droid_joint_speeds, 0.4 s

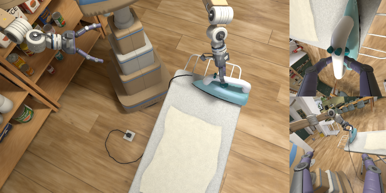R joints 134 72 -135 119 -15 37 -161, 382 -194 1247, 18 89 -42, 85 -35 -39, 126, tips 0 -74 146, 0 74 147. L joints 80 13 -76 31 -55 -22 58, 666 270 1013, 52 2 -85, -68 61 -40, 23, tips 0 21 146, 0 -18 146. Torso joints 622. Camera 1020 -180 2013, -40 7 -91, 40 91 -10

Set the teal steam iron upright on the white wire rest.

[0.01, 0.01, 0.00, 0.01, -0.01, 0.00, 0.00, 0.00, 0.000, 0.000, 0.000, 0.000, 0.000, 0.000, -0.06, 0.50, 0.16, 1.06, -0.38, -0.31, 0.48, 0.94, 0.000, 0.000, 0.000, 0.000, 0.000, 0.000, 0.000]
